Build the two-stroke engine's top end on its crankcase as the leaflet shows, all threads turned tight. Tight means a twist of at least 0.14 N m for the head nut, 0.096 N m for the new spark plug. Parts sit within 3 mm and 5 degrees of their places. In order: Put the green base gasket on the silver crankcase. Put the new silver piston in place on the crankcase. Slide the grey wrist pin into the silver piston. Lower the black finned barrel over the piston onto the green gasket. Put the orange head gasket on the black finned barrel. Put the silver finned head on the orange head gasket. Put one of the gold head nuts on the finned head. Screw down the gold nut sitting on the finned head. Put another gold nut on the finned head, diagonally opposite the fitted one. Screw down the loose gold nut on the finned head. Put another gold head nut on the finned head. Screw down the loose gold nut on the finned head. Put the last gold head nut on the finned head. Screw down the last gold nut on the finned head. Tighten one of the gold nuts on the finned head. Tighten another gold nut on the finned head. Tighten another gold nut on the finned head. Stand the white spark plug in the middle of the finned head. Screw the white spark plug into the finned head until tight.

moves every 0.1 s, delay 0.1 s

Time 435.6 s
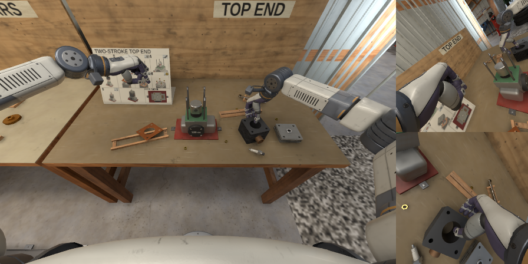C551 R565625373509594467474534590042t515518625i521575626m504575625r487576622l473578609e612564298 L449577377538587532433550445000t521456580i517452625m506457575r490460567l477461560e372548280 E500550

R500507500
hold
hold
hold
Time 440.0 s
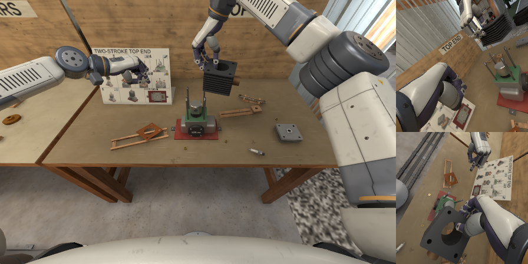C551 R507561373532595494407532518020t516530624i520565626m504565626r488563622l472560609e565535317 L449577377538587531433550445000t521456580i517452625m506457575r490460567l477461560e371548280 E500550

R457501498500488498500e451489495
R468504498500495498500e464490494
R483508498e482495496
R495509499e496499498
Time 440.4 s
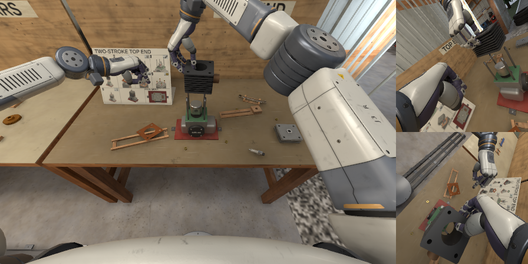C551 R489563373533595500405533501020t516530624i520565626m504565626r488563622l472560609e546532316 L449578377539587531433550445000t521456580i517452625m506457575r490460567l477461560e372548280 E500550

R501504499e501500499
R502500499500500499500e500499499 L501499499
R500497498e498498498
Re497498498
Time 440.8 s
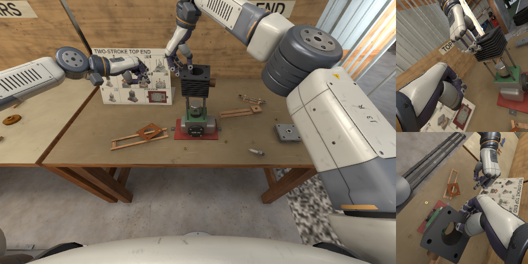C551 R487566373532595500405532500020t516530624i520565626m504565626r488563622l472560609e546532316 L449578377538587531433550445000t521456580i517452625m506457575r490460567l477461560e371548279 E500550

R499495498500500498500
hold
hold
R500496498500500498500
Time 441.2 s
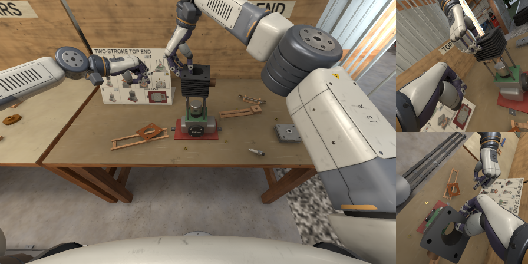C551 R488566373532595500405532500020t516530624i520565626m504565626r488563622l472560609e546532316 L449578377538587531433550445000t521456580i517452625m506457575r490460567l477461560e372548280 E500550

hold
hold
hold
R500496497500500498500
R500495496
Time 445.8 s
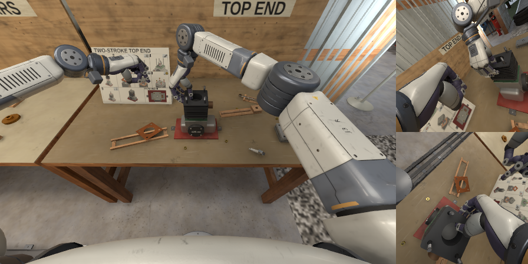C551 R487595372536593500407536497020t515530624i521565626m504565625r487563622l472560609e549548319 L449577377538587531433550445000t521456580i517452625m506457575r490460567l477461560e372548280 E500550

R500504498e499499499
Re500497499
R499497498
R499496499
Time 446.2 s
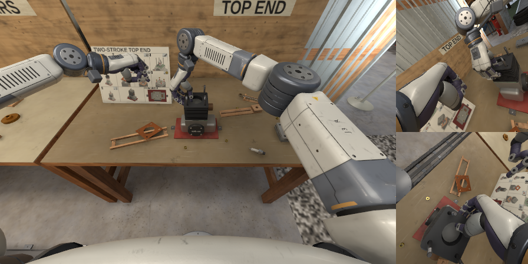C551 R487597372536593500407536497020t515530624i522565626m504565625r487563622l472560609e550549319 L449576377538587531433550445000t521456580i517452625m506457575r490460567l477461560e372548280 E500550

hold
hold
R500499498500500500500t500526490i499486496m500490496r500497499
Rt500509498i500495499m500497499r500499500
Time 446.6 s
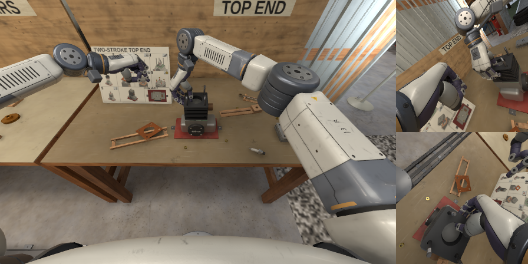C551 R487598372535594500407535497020t515530624i521565626m504565625r487563621l472560609e550549319 L449576377538587531433550445000t521456580i517452625m506457575r490460567l477461560e372548280 E500550

Rt500499500i500501500m500501500r500501500l500501500
R500499499t500497500i500503500m500503500r500503500l500504500
Rt500496500i500505500m500505500r500505500l500506500
Rt500489499i500511499m500511499r500511500l500511501
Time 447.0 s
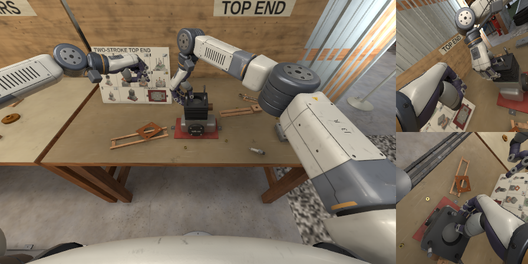C551 R487597372536593500407536497027t515526625i521568626m504568625r487566622l472564609e549549319 L449576377538587532433550445000t521456580i517452625m506457575r490460567l477461560e372548280 E500550

Ri500507499m500507500r500509500l500511500
Rt500495500i500503500m500503500l500510500
R500500500
R500496500
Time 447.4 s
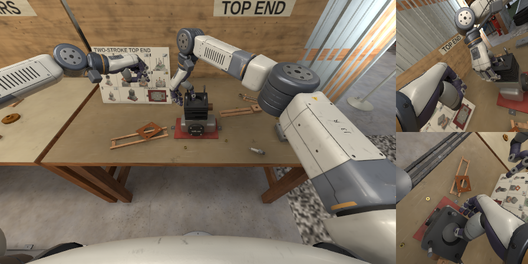C551 R487597372536593500407536497042t515518624i521575626m504575625r487575622l472576609e549549319 L449576377538587531433550445000t521456580i517452625m506457575r490460567l477461560e372548280 E500550

R500490500t500501500
R500483500
R500476500
R500469500
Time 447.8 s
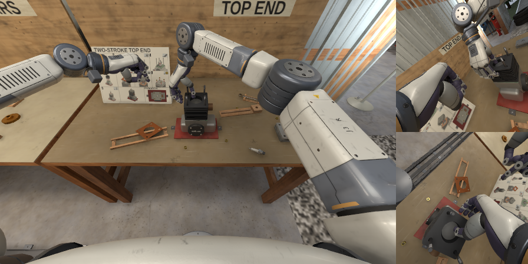C551 R487592372536593500407536497041t515519624i521574626m504574625r487575622l472576609e549547319 L449576377538587532433550445000t521456580i517452625m506457575r490460567l477461560e372548280 E500550

R500465499
R500470499
R500480500e496486497
R500491500
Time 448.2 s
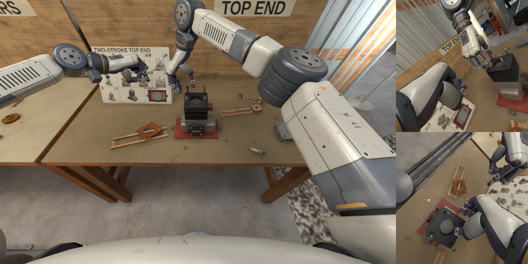C551 R487580372536593500407536496041t515519624i521574626m504574625r487575622l472576609e547541319 L449576377538587532433550445000t521456580i517452625m506457575r490460567l477461560e372548280 E500550

R500497501
hold
hold
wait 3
R500501502
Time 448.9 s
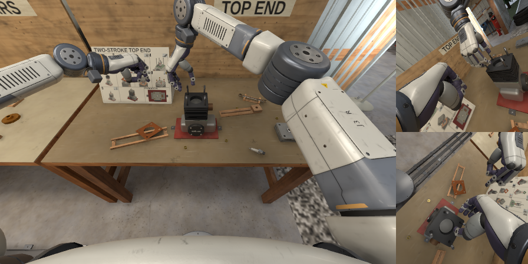C551 R487578372536593500407536497041t515519624i521574626m504574625r487575622l472576609e546539318 L449576377538587532433550445000t521456580i517452625m506457575r490460567l477461560e372548280 E500550

hold
hold
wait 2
Lt500500507i499493502
Lt498506525i497475504
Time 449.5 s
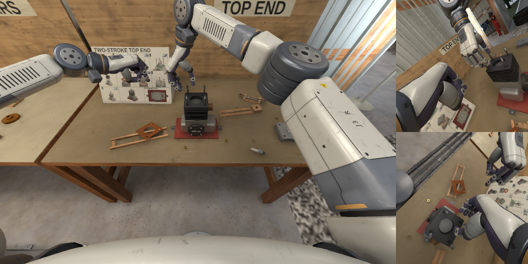C551 R487579373536593500407536497041t515519624i521574626m504574625r487575622l472576609e546539318 L449576377538587532433550445000t521456580i517452625m506457575r490460567l477461560e372548280 E500550

Lt496528542i498459503l501500500
Lt494551536i499453498
Lt496547518i500463495
Lt498531502l501500500
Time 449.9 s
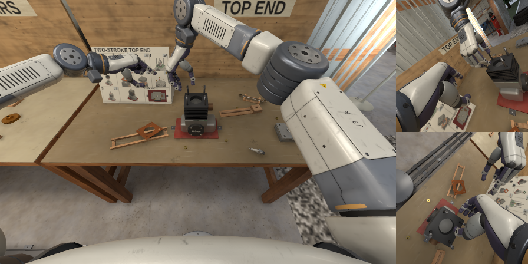C551 R487579373536593500407536496041t515519624i521574626m504574625r487575622l472576609e546539318 L449576377538587532433550445055t516499625i515401626m506457575r490460567l478461560e372548280 E500550

Lt499513498
hold
L500501500t500494501i500505502
R500498500500502502500 L500506500499499501500t500485501i500511502
R501496500500503504500 L499513500496499503500t500486499i500511501
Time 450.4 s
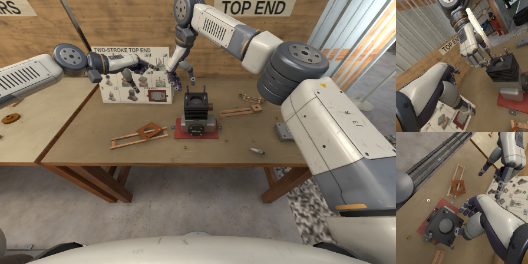C551 R487579373536593500407536497041t515519624i521574626m504574625r487575622l472576609e546539318 L449576377538587532433550445065t515508624i515397625m506457575r490460567l479461560e372548280 E500550

R507493501501507508500 L498527500492498505500t500489495i500512497e505494507
R514492502501510512500 L497540501489498508500t500491489i500510491
R532493503503513517500 L496551501486497510500t501489484i501514482
R550497503505516520500 L495559501483496511500t501490487i501511485
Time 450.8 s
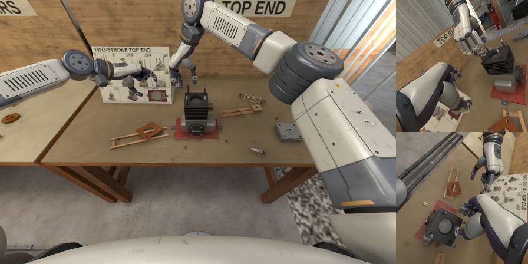C551 R490576373523597498403523508041t515519624i521574626m504574625r487575622l472576609e563541319 L448589377530593521431537438039t515490617i515415620m506457575r490460567l479461560e375547284 E500550

R561500503506517521500e592522482 L495562501482496511500t501492492i502510491e518501523
R562500502506518521500e584523473 L495562501482497511500t500497497i501503498e520503524
R561500502506518521500e576525466 L494557501484497511500t500498499e522506525
R559501502506517521500e567525460 L494552501485497509500t500496499i500502499m500500499r500500499l500500499e522510522
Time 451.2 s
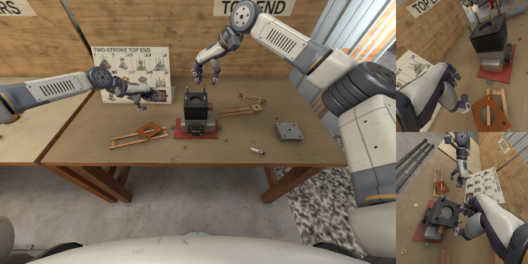C551 R513575374494600505406493532041t515519624i521574626m504574625r487575622l472576609e597551309 L444614376515599498431509428025t516482606i517426607m506457575r490460567l479461560e382549293 E500550

R557501502508517520500e559525457 L495538501489497507500t500497500i500502500
R554501501509517519500e552523453 L498524500493498504500i500503500
R548501500509515516500 L499510500497499502500i500501501l501500500
R539501500509513513500 L499504499499500501500t500499500i500502500
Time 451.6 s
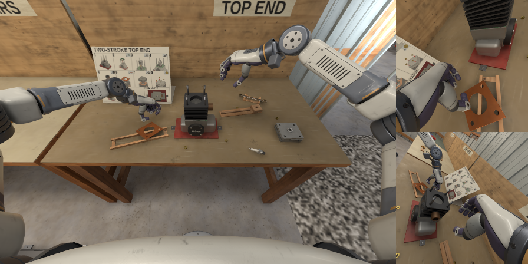C551 R532576376472594518420467549041t515519624i521574626m504574625r487575622l472576609e615558295 L443628376507599485433493426021t516479606i517428607m506457574r490460566l478461559e387552298 E500550

R525501500506509509500 Li500500501m500500501
R516501501504506506500
R507501501 L500500501i500499500
hold
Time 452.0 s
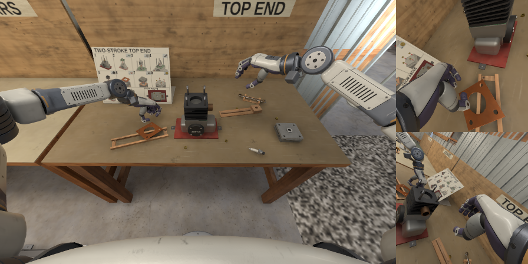C551 R544576376462587532433451556041t515519624i521574626m504574625r487575622l472576609e625563283 L443629376506598484433492426020t516478606i517429608m506457574r490460566l479461559e387552299 E500550

R500500500500500500500
hold
hold
L501507499
L501515497
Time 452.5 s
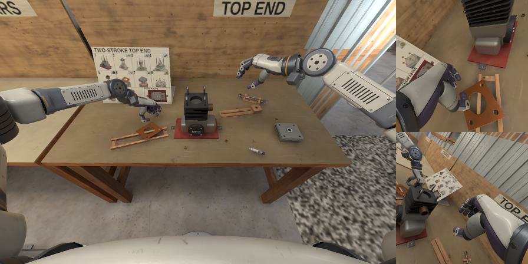C551 R545576376462587533434450556041t515519624i521574626m504574625r487575622l472576609e625563283 L443630376506598484433492426020t516478606i517428608m506457575r490460566l479461559e388552299 E500550

L502525495499500501500
L502528495
L502525496
L501516498500500500500
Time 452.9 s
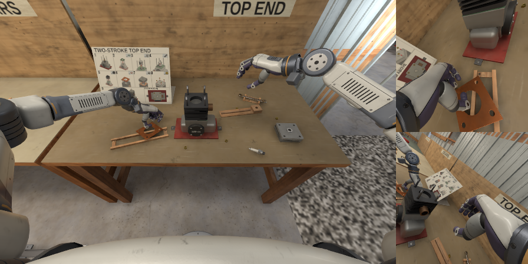C551 R545576376462587532434450556041t515519624i521574626m504574625r487575622l472576609e625563283 L444640374506598483433491426020t516478606i517428608m506457575r490460566l479461559e389558299 E500550

L501507499
L500502499
hold
hold
hold
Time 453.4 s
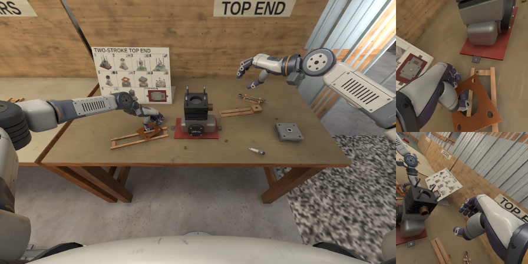C551 R545576376462587532434450556041t515519624i521574626m504574625r487575622l472576609e625563283 L444642373506598483433491426020t516478606i517428608m506457575r490460566l479461559e389559300 E500550

L500501501
L500502501t501495500i500505500
hold
Li501505500
Li501505500
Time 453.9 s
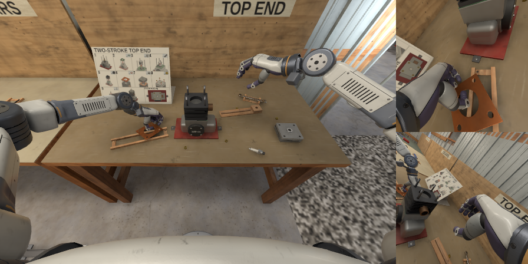C551 R545576376462587532434450556041t515519624i521574626m504574625r487575622l472576609e625563283 L444643374506598483433491426013t517473606i517433608m506457575r490460566l479461559e389559300 E500550

Li500505500
Lt500499500i500505500
Lt500497500i500505500
Lt500496500i500505500
Lt500499499i500502499m500500499
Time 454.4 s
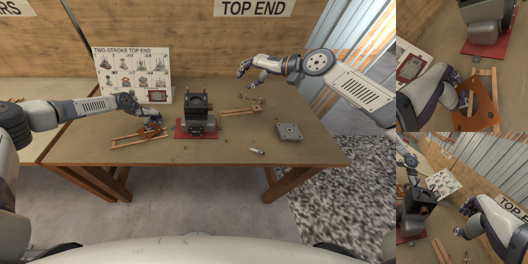C551 R545576376462587532434450556041t515519624i521574626m504574625r487575622l472576609e625563283 L444643374506598483433491426009t517472606i518438608m506457575r490460566l479461559e389559300 E500550

Lt501497498i501503497m500500498r500500498l500499499
Lt501496498i501505497m500500497l500499498
Lm500500497r500500497
Lm500500497r500499498l500500498
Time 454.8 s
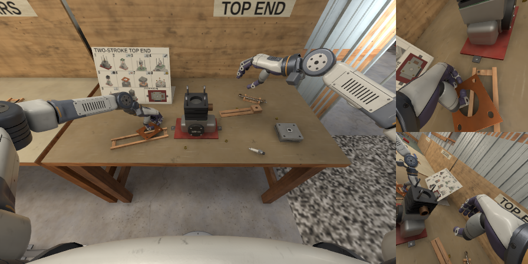C551 R545576376462587533434450556041t515519624i521574626m504574625r487575622l472576609e625563283 L444642374506598483433491426007t518470606i518438607m506457572r490460564l479460558e389559300 E500550

Li501505499r500499498
hold
hold
L500499500
L500496500
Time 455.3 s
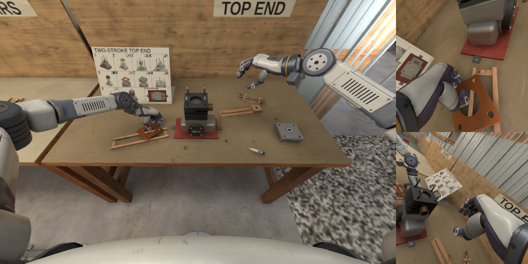C551 R545576376462587533434450556041t515519624i521574626m504574625r487575622l472576609e625563283 L444642374506598483433491426007t518470607i518438608m506457570r490459562l478461556e389559300 E500550

L500492500
L501488500
L502480500500499500500e498485499
L505473500500498500500e498480500
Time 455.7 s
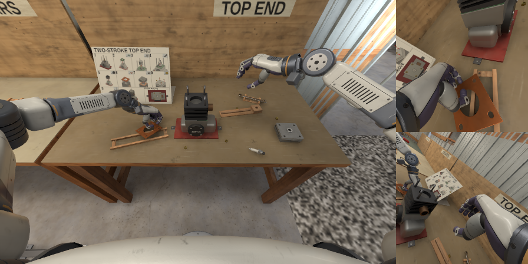C551 R545576376462587532434450556041t515519624i521574626m504574625r487575622l472576609e625563283 L444638374506598483434491426007t518470607i518439608m506457570r490459562l478461556e388556299 E500550

L512465501501495501500e500474500
L519461501502492502500e503468501
L524457501502489502500e507463502
L526456501502488501500e511459502
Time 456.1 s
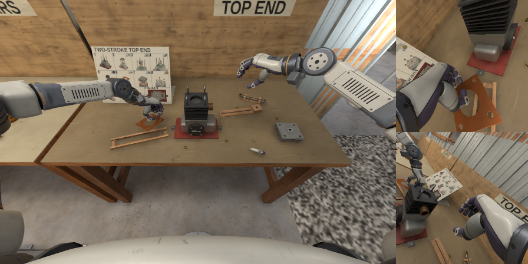C551 R545576376462587532434450556041t515519624i521574626m504574625r487575622l472576609e625563283 L451622374506599486442492419007t518470607i518439608m506457570r490459562l478461556e389543299 E500550

L526457501502488501500e511465501
L526456501502489502500e511472501
L526456501502488502500e513472501
L526456501503488502500e517468501
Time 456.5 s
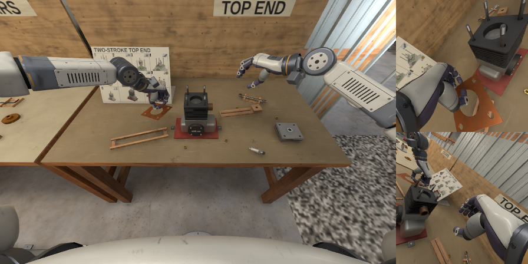C551 R545576376462587532434450556041t515519624i521574626m504574625r487575622l472576609e625563283 L460606375505599490454493411007t518470607i518439608m506457570r490459562l478461556e393532300 E500550

L526456502503488501500e520467501
L526457502502488501500e523469501
L528459502502488502500e526470501
L531462502502488502500e531471502
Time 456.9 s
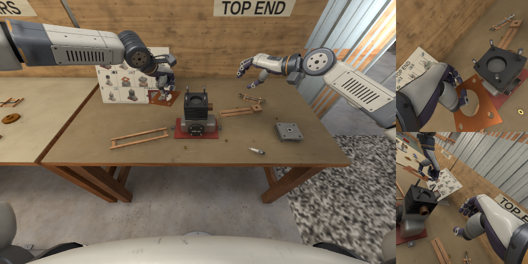C551 R545576376462587532434450556041t515519624i521574626m504574625r487575622l472576609e625563283 L471588376505600494471496404007t518470607i518439608m506457570r490459562l478461556e400520300 E500550

L537470503503487502500
L543480505503486503500
L548490507502487503500
L546497508502488502500
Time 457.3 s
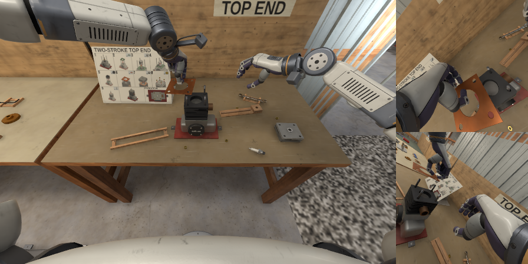C551 R545576376462587532434450556041t515519624i521574626m504574625r487575622l472576609e625563283 L489577378501600499491500400007t518470607i518439608m506457570r490459562l478461556e422508304 E500550

L529505510501492501500e531509513
L511510511501495501500e512518513
L499513508e499519510
L498512503e496514506
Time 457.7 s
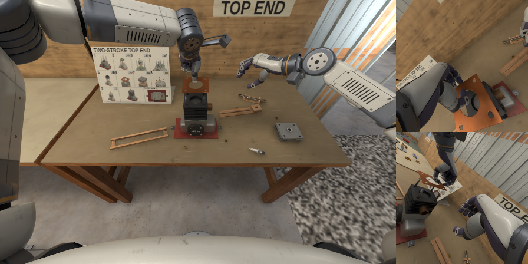C551 R545576376462587532434450556041t515519624i521574626m504574625r487575622l472576609e625563283 L497580382500600501500501400007t518470607i518439608m506457570r490459562l478461556e430514309 E500550

L499506500
hold
hold
hold
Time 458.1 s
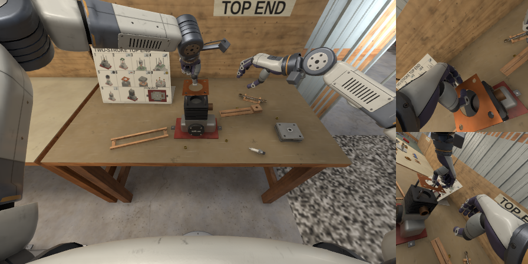C551 R545576376462587532434450556041t515519624i521574626m504574625r487575622l472576609e625563283 L496582382500600501500501400007t518470607i518439608m506457570r490459562l478461556e429515310 E500550

hold
hold
L500500500
L500501500499500501500
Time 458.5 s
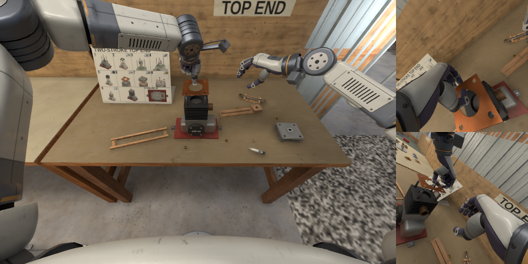C551 R545576376462587532434450556041t515519624i521574626m504574625r487575622l472576609e625563283 L496582382500600501500501400007t518470607i518439608m506457570r490459562l478461556e429515310 E500550

L500502501497500503500
L500505501497499504500
L501508501
L501508500499500501500
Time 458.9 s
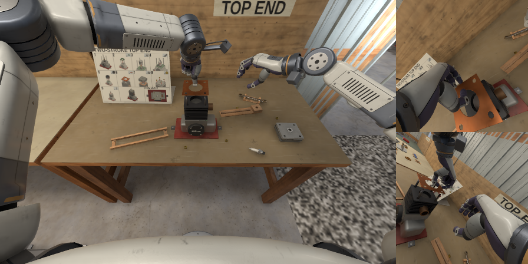C551 R545576376462587532434450556041t515519624i521574626m504574625r487575622l472576609e625563283 L496584382496600498501498400007t518470607i518439608m506457570r490459562l478461556e432516311 E500550

L500504500
hold
hold
hold
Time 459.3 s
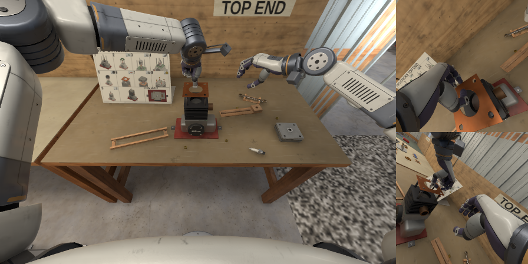C551 R545576376462587532434450556041t515519624i521574626m504574625r487575622l472576609e625563283 L496585382496600497500497400007t518470607i518439608m506457570r490459562l478461556e432517311 E500550

hold
L500501500500499501500
L500503500e500506503
L500505500e498509504
L499505500e497509504
L499505500e498506502
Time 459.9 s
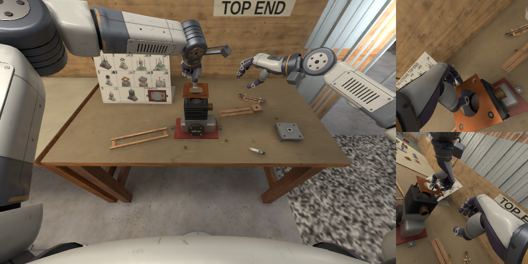C551 R545576376462587532434450556041t515519624i521574626m504574625r487575622l472576609e625563283 L496586382495600497501498400007t518470607i518439608m506457570r490459562l478461556e431520312 E500550

L500503499
L501502499
hold
L500500500
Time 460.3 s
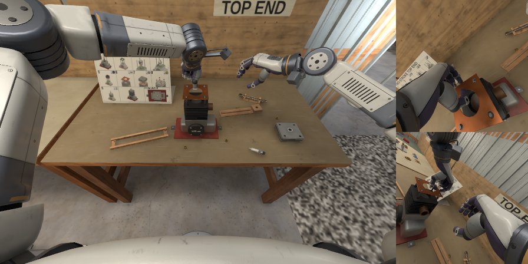C551 R545575376462587532434450556041t515519624i521574626m504574625r487575622l472576609e625563283 L496587382495600497501498400007t518470607i518439608m506457570r490459562l478461556e431521312 E500550

Lt500496497i500504499
hold
hold
L500503500500500502500
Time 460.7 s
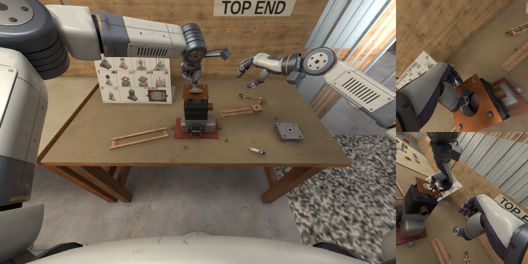C551 R545575376462587532434450556041t515519624i521574626m504574625r487575622l472576609e625563283 L496587382495600497501498400007t518470607i518438609m506457570r490459562l478461556e431521312 E500550

L500507500500500504500
L501512500499500505500
L501513500499500505500
L500512500500500503500
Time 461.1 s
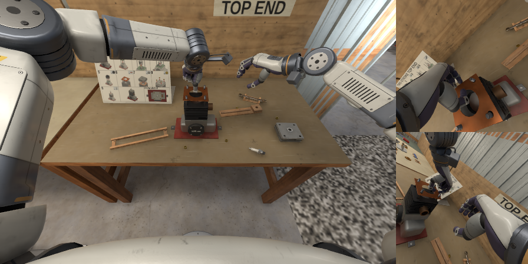C551 R545575376462587532434450556041t515519624i521574626m504574625r487575622l472576609e625563283 L496592382489599497501497400007t518469607i518438609m506457570r490459562l478461556e434522313 E500550

L500509500
L500505499
hold
L500500500
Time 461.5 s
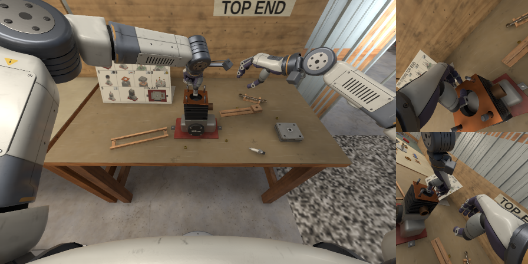C551 R545575376462587532434450556041t515519624i521574626m504574625r487575622l472576609e625563283 L496594382488599497501497400007t518469607i518438609m506457570r490459562l478461556e435523314 E500550

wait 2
Lt500498499i500502499
Lt499500500i500501500
Lt500502500i500498500
Lt500505501i499495500
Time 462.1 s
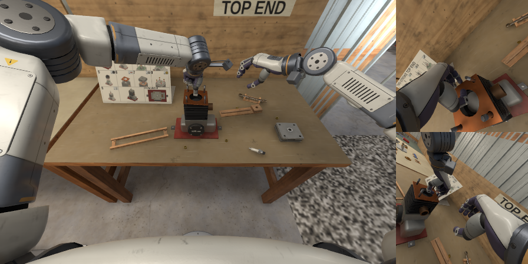C551 R545575376462587532434450556041t515519624i521574626m504574625r487575622l472576609e625563283 L496594382488599497501497400007t517470607i518438609m506457570r490459562l478461556e435523314 E500550

Lt500509500i499488499m500500501r500500501l500500501
Lt499509500i499491499m500500503r500500502l500500502
Lt499504499i499495499
Lt500500499m500500503r500500502
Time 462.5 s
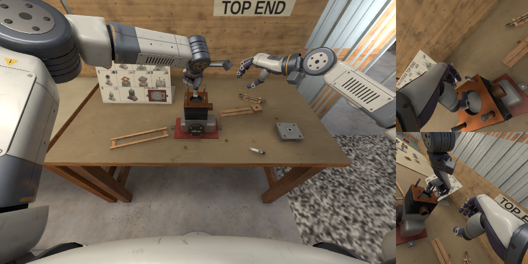C551 R545575376462587532434450556041t515519624i521574626m504574625r487575622l472576609e625563283 L496594382488599497501497400022t517479607i517428608m506457572r490459563l478461558e435523314 E500550

L500498500t500498499i500501500r500500502l501500501
L500494500
L500487500l501500501
L500482500r500501501
